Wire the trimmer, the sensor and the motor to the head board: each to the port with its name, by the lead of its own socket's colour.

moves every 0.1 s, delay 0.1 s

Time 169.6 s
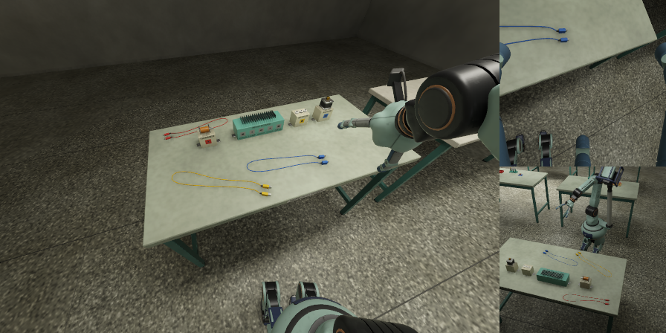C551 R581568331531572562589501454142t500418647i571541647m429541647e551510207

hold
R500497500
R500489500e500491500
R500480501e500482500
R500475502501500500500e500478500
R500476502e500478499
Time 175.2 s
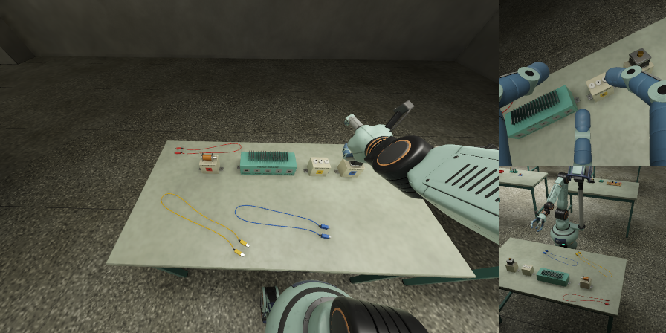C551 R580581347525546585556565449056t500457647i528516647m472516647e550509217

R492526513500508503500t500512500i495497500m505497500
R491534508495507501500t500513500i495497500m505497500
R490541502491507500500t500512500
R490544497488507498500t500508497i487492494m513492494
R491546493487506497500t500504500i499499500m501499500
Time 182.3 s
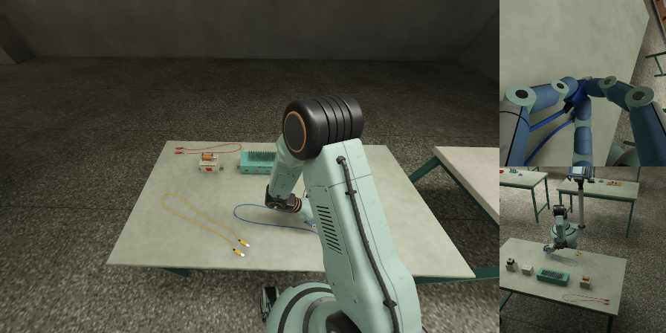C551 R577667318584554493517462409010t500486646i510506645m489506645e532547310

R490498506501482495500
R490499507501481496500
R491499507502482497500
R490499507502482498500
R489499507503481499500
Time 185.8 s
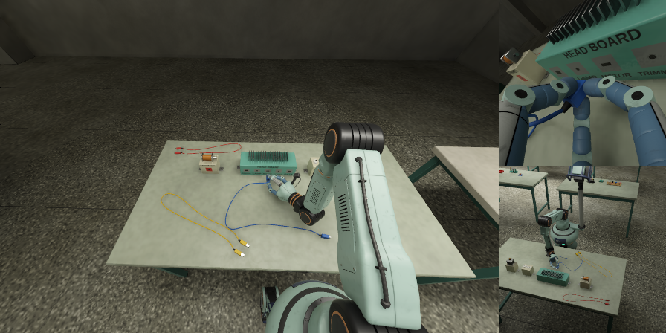C551 R528670370441516579538592510009t500485646i509504645m489505645e563571326

R499504510t500519489i486489489m514487490
R499502504501500500500t500516492i490491493m510490494
R499501501501500500500
R500500500t500517491m510489494
Ri490491493
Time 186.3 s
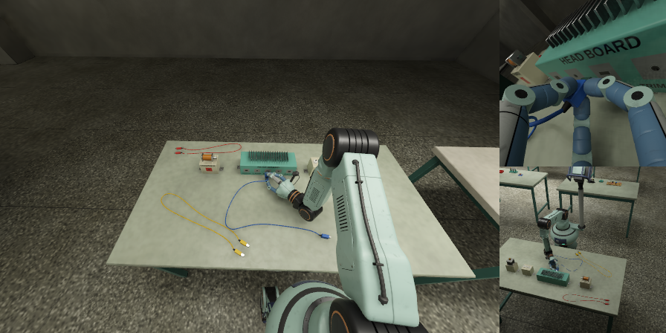C551 R527671374438511577535593515010t500485646i509505645m488505646e565577327

R502502501
R504508505501500500500
R505510507
R504507508
R502503508499500500500
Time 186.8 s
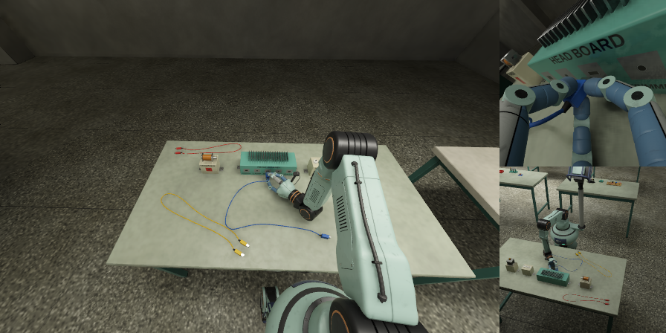C551 R528674376438510577535592516010t500485646i510505645m488506646e566580328

R501501508497500500500
R500501506496500500500
R500502505494501500500t500519489i488490491m513487491
R500502504494501500500t500520488i486489490m515486489
Rt500521488i484489488m518485487
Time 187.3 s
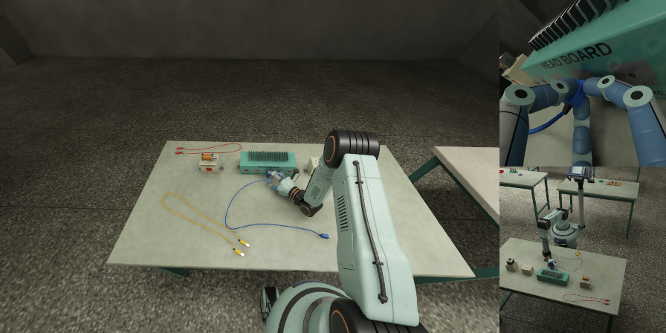C551 R529675379438515577534593509009t500486646i510504645m488506646e566579328

Ri483489488
Ri483490488
Rm517484487
Rt500524485i480488485m521482484
R499503503499502499500t500533475i469482470m532477469
R499503503499505499500t500536472i466481466m535476465
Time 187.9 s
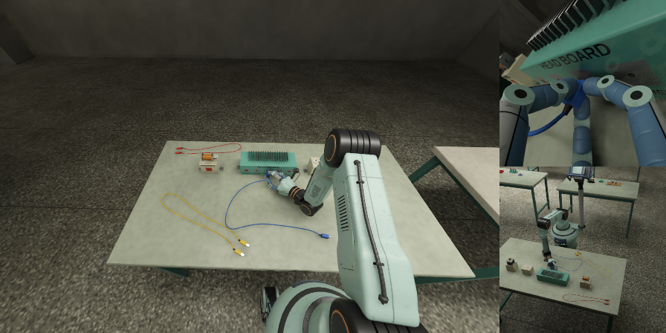C551 R529675379438516577534594508009t500486645i510503645m489505646e566577328

R498503503500508500500m535476464
R498504503500511500500t500534474m534475465
R499504504500510499500
R499504506500507499500
R500504508499505499500
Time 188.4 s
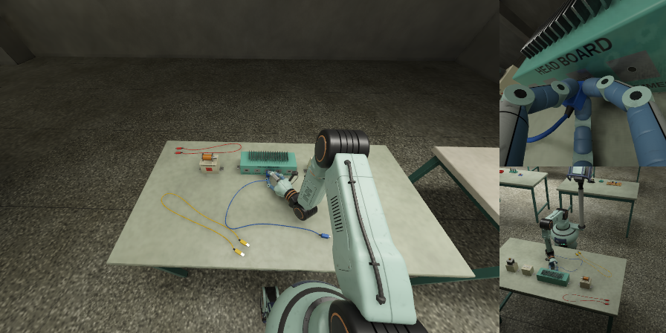C551 R529675379449515585536593505007t500487644i509503645m490506645e560578328

R500503510499504499500t500532477i464481462m537478462
R499503511499503500500t500531478i469484467
R499501507t500525482i473486471m530478466
R499500505500502500500
hold
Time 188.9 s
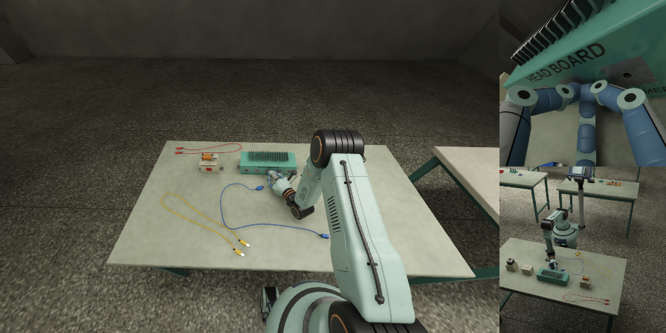C551 R529675382454516587536593502000t500493641i502499640m497508642e557578329

hold
hold
R500501501500500500500
Rt500525482i473486471m528477467
Rt500524481m527477466
Ri473487471
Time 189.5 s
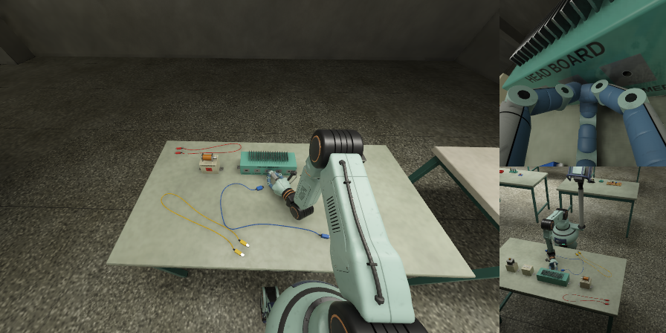C551 R528676382455517588536593501000t500492642i502500640m498509643e556578328

Rt500524481m526477466
Rt500520484i477489476m523479471
Rt500515489i482493484m517482480
Rt500509494i488497491m510486487
Rt500503497i495501497m503490493
Rt500496501i502506502m495494499
Rt500490504i509510507m488499503
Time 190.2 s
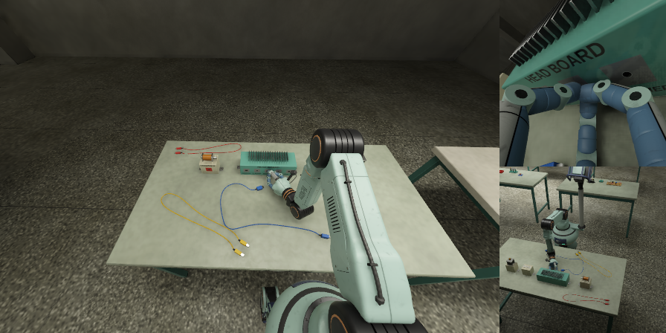C551 R528676382454518587536593500000t500491641i503501639m497508642e556578328

hold
Rt500503499i496501498m506496495
Rt500519489i481490483m524487479
Rt500529480i471483469m533482465
Rt500522484i475485474m528486472
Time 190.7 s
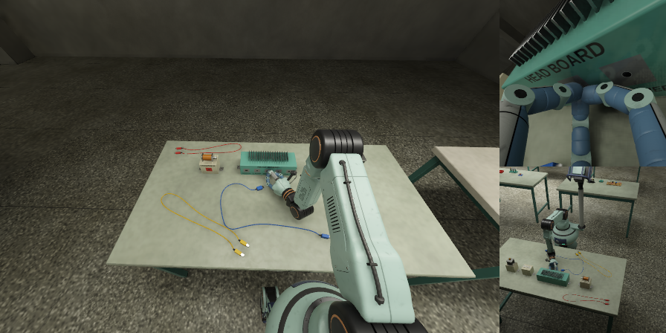C551 R529676382455517588536593501000t500493640i502504639m492501640e556578328

Rt500515490i482489483m522489481
R499500498t500509494i489492490m516492488
R500500495t500503498i495495496m510496494
R500500492t500498500i502499501m502500499
R500500491t500492503i509504505m495504504
R500500494t500492505i514507508m489508507
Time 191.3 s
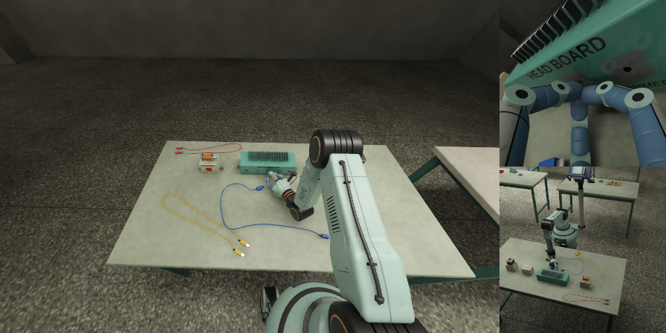C551 R528676380455516588536593501000t500491641i503504639m492501640e556578328

Ri511505507m491507506
Rt500497503m496504504
Rt500500501i500499501m500502501
Rt500502501i498498500m503501501
Rt500498500i501500500m504501500
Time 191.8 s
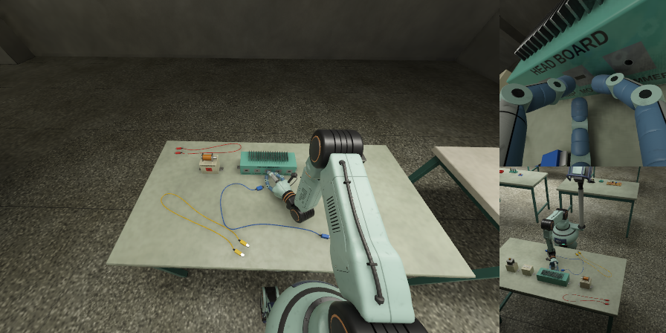C551 R528676378455516588536593501019t500483646i516510647m484505647e556578328

Rt500498500i501501500m504501500
R500500500i501501500m505499500
Rm504499500
Rm504498500
Ri500499500m505498500
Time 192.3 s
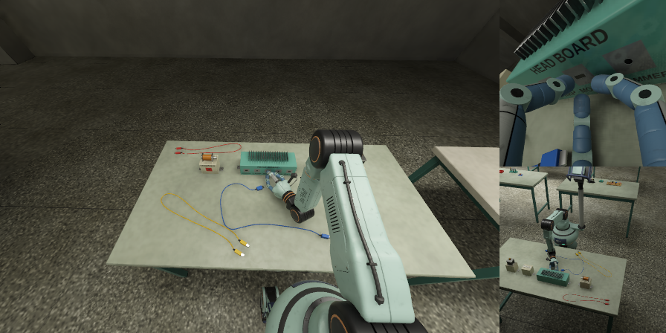C551 R528676378455516588536593501016t500482647i516510647m490505647e556578328

Rm505498500
Rt500504498i494496497m505498497
Rt500511495i485492492m512493491
Rt500504500i496498500m501499500
Ri500500502
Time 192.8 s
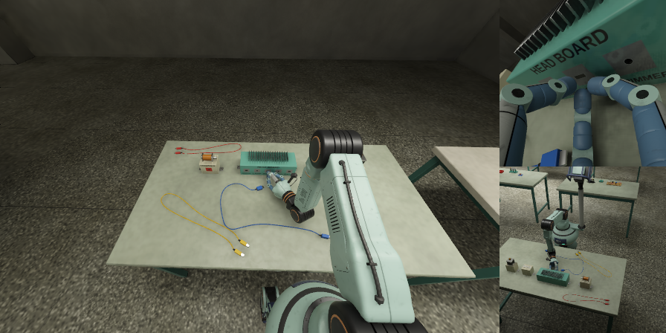C551 R528676378455516588536593501003t500486645i510506644m498501644e556578328

Rt500501502i499500502
Rt500503501i497498501
Rt500504500i496498500
R500499499t500496500i504502500m490506500
R500495495t500483500i515509499m480512500
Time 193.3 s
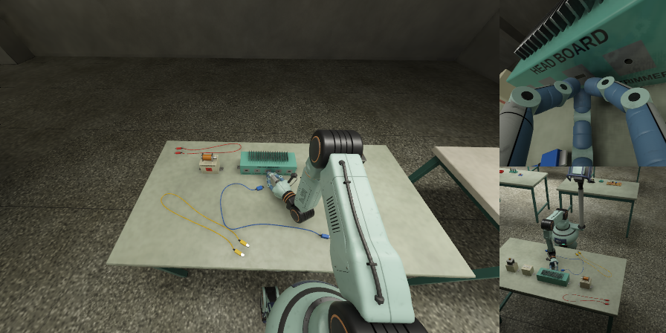C551 R528676378455516588536593501002t500489647i509505647m495502647e556578328

R500489491t500472500i525515500m471517500
R500483486t500469500i528516500m470518500
R500480483
R500480483
R499482485
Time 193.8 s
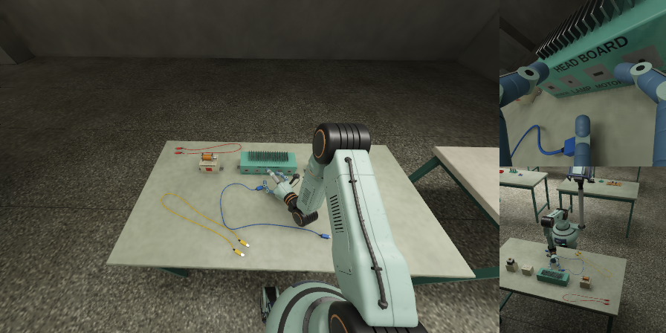C551 R528668371455517588536593501076t500453647i539522647m461523647e556572326

R499487489
R500491493
R500496496
hold
R500500500
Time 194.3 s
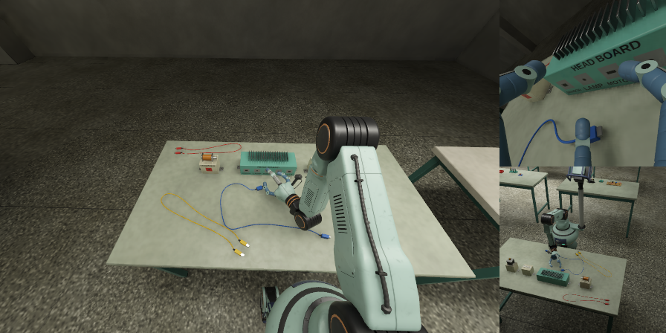C551 R528663367455516588536593501080t500452647i541524647m458524647e556566324

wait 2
Rt500495501i505503501m496502501
Rt500484502i514508502m486508502
Rt500476501i523514501m477513501
Rt500473499i524514499m476514499
Rt500482498
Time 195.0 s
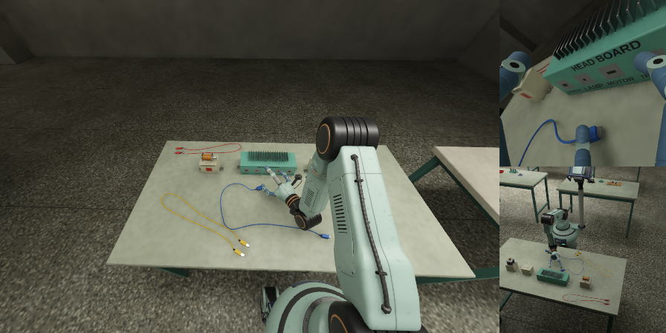C551 R528663367455516588536593501121t500431649i559534649m441534649e556566324

Rt500490498i508504498
Rt500497499
Rt500500499
Rt500506500i495497500m505497500
R498500499500501497500t500513500i490494500m510494500
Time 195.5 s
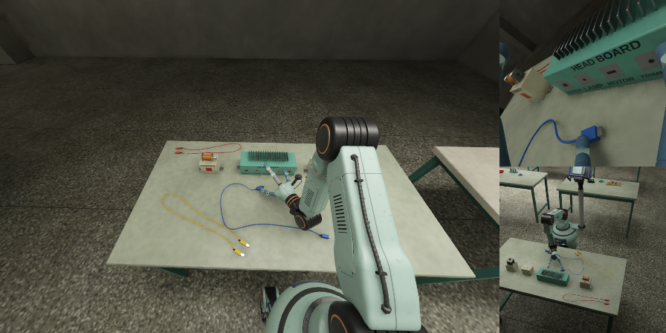C551 R528663367455516588536593501142t500418647i571541647m429541647e556566324

R496500498500503494500t500512500i490495500
R494500498501504492500t500509499i491495499m509495499
R493501497501504490500t500506499i491495499m509495499
R493501497500505489500t500505500i491495500m509495500
R493500497499505489500t500505500i490494500m510494500
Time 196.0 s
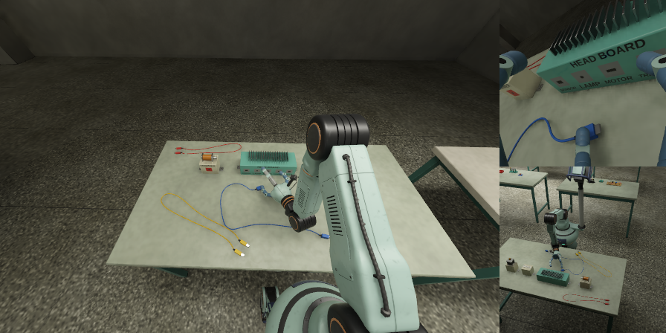C551 R526663366462521590549587500112t500435646i555532647m445532647e550564323

R492500497499505489500t500507500i490494500m511494500
R492501497498505488500t500508500i490494500m510494500
R492501497498506488500t500508500i490494498m510494498
R493500497498506489500t500508500i490494494m510494494
R493501497497505489500t500508500i490494491m510494491
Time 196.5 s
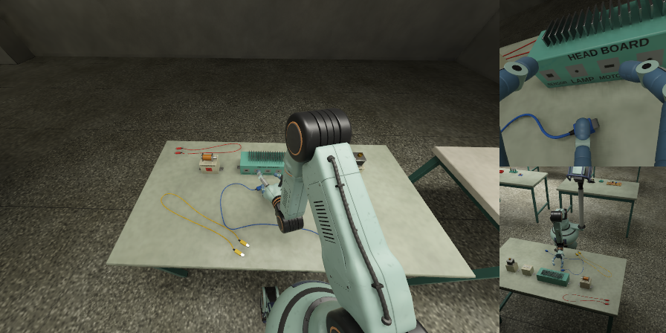C551 R522663364477530593566575492081t500445646i540523646m460523646e536559319

R492501497496505489500t500508500i488493488m512493488
R492501498496505489500t500512495i489494492m510494492
R492500498496505490500t500512491i491495495m509495495
R493501498495506490500t500512489i492496499m508495499
R493501497494506490500t500512491i495497499m505497499
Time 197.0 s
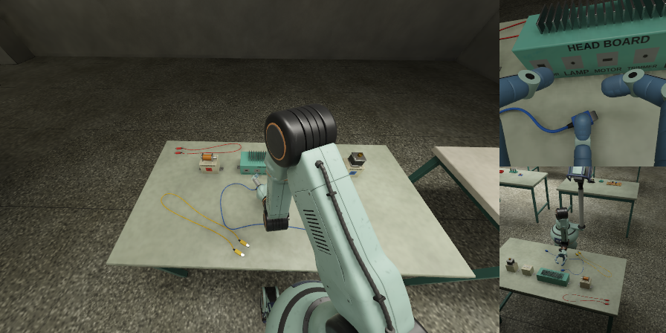C551 R518664363493540591578559480045t500463640i523513633m476514633e524553312

R492501498494505490500t500509495i497498500m504498500
R492501498493505490500t500507498
R493501498493505491500t500505499
R493501497493505491500t500504500
R492501498493505491500t500504500
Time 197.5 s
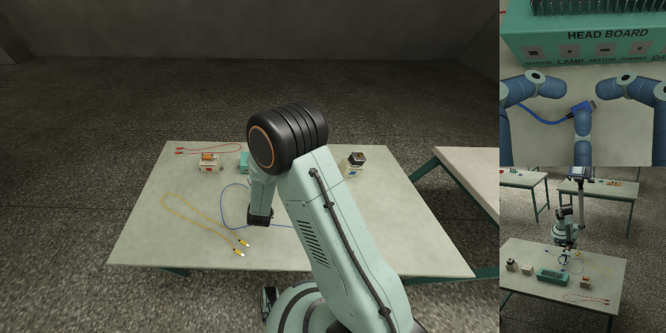C551 R515665361510550586585541466030t500475633i519511633m481511633e517547304

R492501498492506492500t500502500
R493502498492506492500
R493502498492505493500
R493502499491504494500
R493501499491505494500
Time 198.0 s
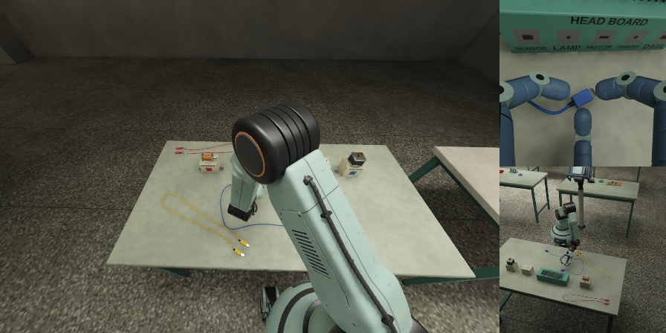C551 R511666360526560576585522453028t500478633i519511633m482511633e511545298

R494501499491505494500
R494502499491504494500
R494503499492504495500
R494503499491505496500
R494502499491505496500
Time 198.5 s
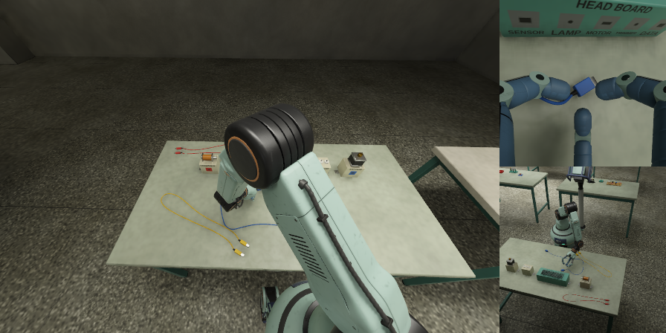C551 R508668359539568562582505443028t500478633i519511633m482511633e509545297

R495502499491504496500
R495503499490504496500
R494504499489505496500
R494505499489505497500
R495505499489505498500
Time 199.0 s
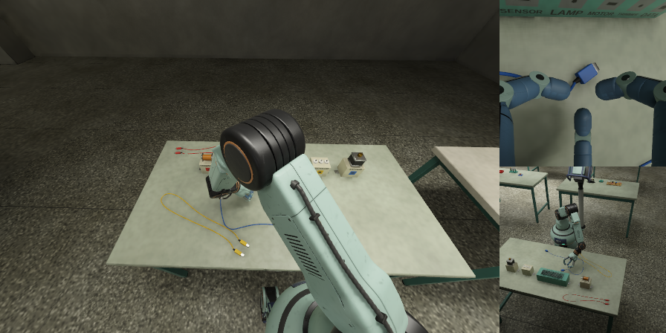C551 R505670358549575544576487437028t500478633i519511633m482511633e507548298

R496505500489505498500
R497507501490505498500
R499508501491504499500
R500509501492503500500
R501508501495502500500
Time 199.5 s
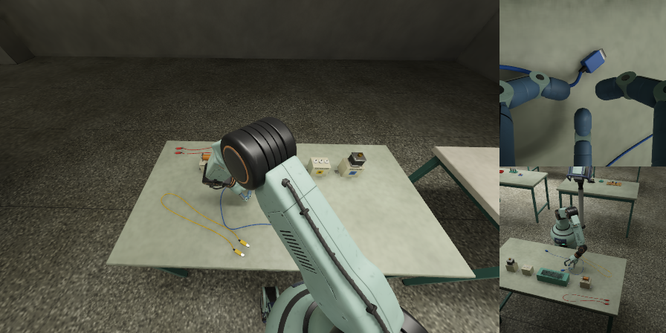C551 R504674357554580525570473434028t500478633i519511633m482511633e506554301

R502507501498501500500
hold
R501501500
hold
hold
R508502504500501500500
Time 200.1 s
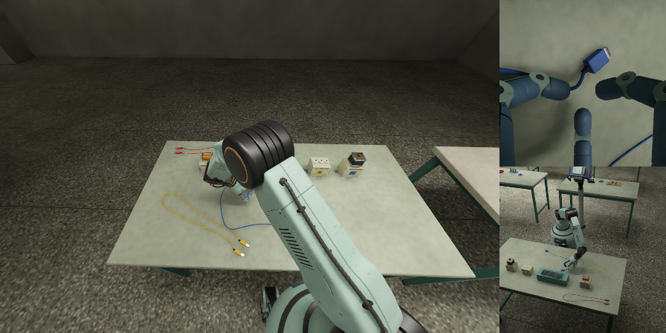C551 R505676357555581522569471434028t500478633i519511633m482511633e506557304

R515504508500502500500
R516505509
R513506507500501500500
R510508504
R506508503
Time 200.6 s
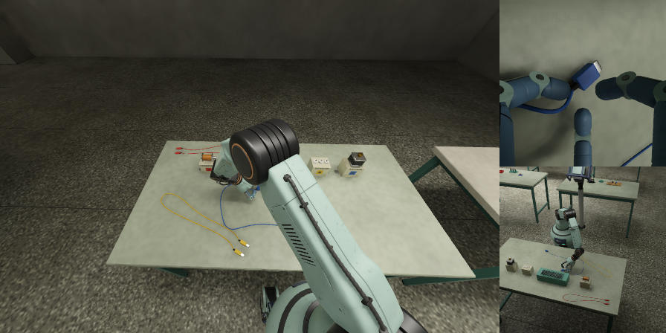C551 R511678361555581520568471433028t500478633i519511633m482511633e509558306

R504508502
R503508501t500505500i495497500m505497500
R501506500
R500504500i495497500m505497500
R500503500t500504500i495497500m505497500
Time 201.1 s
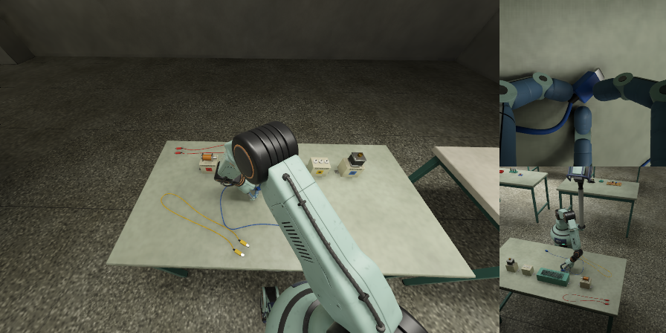C551 R513682362555581520568470433020t500482633i516509633m485509633e509561308

Rt500504500i495497500m505497500
Rt500504500i495497500m505497500
R501502500t500500499i498499499m501499499
R501503500t500502498i495498497m504498497
Rt500503497i494497495m505497495
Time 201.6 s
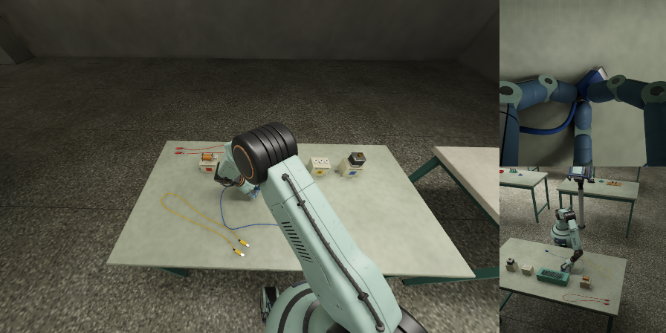C551 R513683362555581520568471433012t500485633i512507634m489507634e509561309

Ri494497496m505497496
hold
R501499499
R500495498i498499500
R500490496t500502499i498499500m503498498
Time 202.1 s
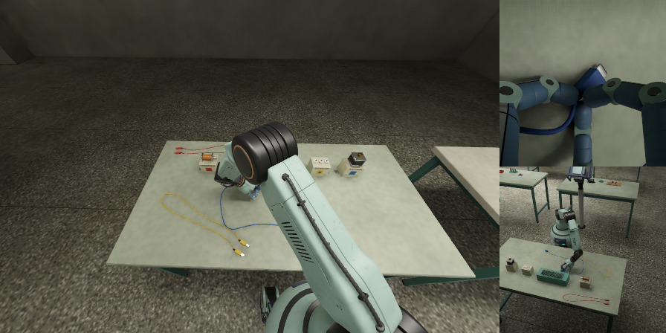C551 R513682361555581520568471433005t500487631i508504630m492505631e509561308

R500486494t500503499i498499499m503498498
R500484494t500502499i499500500m502498499
R500485495t500501500i500500501m501498500
R500487496t500501500
R500491497
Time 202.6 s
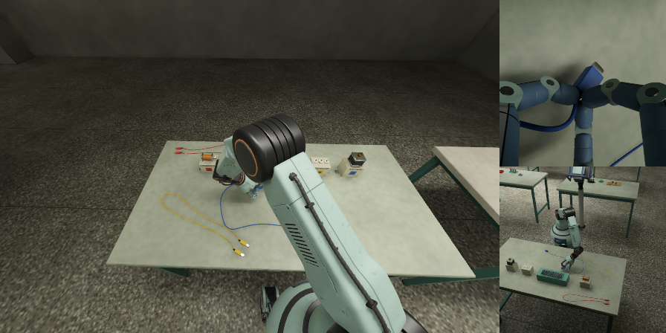C551 R513675359555581520568471433004t500487632i507504630m493505631e510555305

R500496498t500502499i499500500m502498499
hold
hold
R501496500502496498500t500503499i498499500
R502493499503491496500i498499499m503498498
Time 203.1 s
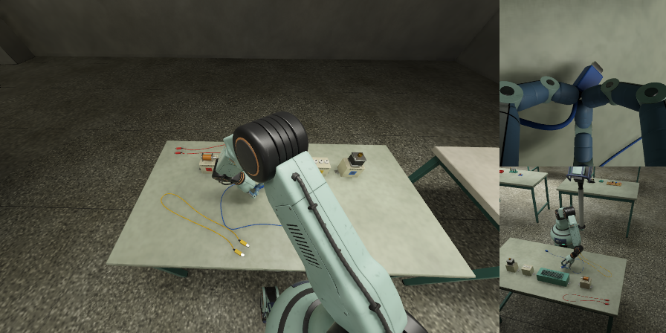C551 R513673358555581521568471433004t500487632i507504631m493505632e511553304

R504493498504487494500
R505495499505484493500t500503498i498499499m503497498
R505497499505483494500
R506498499504482495500
R507498499503481495500
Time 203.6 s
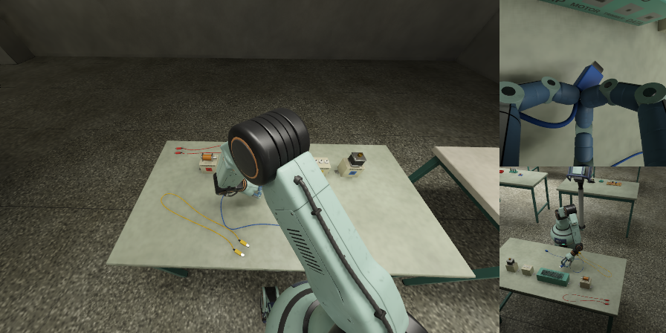C551 R516670358555572543581467451003t500488632i506503631m493505632e510549301

R508499500503482496500
R508499500503482498500
R509499501502481499500
R509500502501481500500
R509501502500482502500
